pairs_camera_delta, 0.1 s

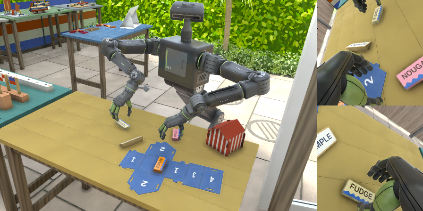R -189 58 1428, -4 89 46, -76 27 -59, 59, tips 15 10 124, 21 84 125, 4 84 125, -12 85 122, -27 87 109. L 64 146 1293, -4 89 45, 98 13 -15, 60, tips 15 -9 124, 21 -84 126, 4 -84 125, -12 -85 122, -28 -87 109. Base. Camera 1578, 5 -89 -46

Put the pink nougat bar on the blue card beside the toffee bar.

R: position x=+0 y=-1 z=+0 grip=+1 thumb thumb_x=+0 thumb_y=+0 thumb_z=+0 index index_x=+0 index_y=+0 index_z=+0 middle middle_x=+0 middle_y=+1 middle_z=+0 ring ring_x=+0 ring_y=+0 ring_z=+0 little little_x=+0 little_y=+0 little_z=+0 | L: position x=+15 y=-24 z=+40 rotation rx=+0.4 ry=-1.8 rz=-0.9 grip=+1 thumb thumb_x=+0 thumb_y=+1 thumb_z=+0 index index_x=+0 index_y=+0 index_z=+0 middle middle_x=+0 middle_y=+0 middle_z=+0 ring ring_x=+0 ring_y=+0 ring_z=+0 little little_x=+0 little_y=+0 little_z=+0
